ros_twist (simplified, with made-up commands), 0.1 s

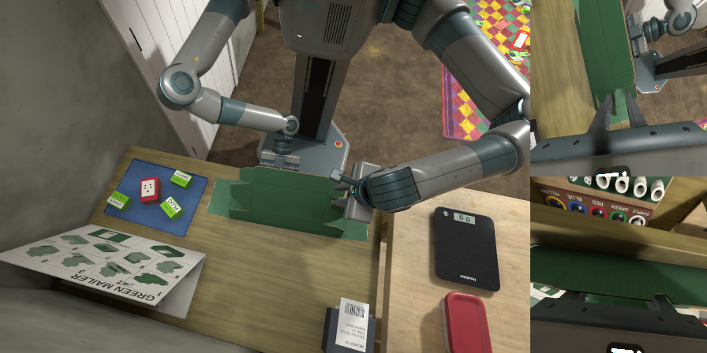R 594 2 19, 78 11 -62, -14 99 0, 91. L 590 182 199, -25 -23 -94, -96 -8 27, 30. Base. Camera 897 99 896, -39 -16 -91, -32 95 -3

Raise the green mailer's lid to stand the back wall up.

right_twist: {linear: {x: 0.000, y: 0.000, z: 0.000}, angular: {x: 0.00, y: 0.00, z: 0.00}}
right_gripper: {position: 0.091}
left_twist: {linear: {x: 0.187, y: 0.038, z: -0.009}, angular: {x: 0.00, y: 0.03, z: 0.08}}
left_gripper: {position: 0.030}
cmd_vel: {linear: {x: 0.000, y: 0.000}, angular: {z: 0.00}}
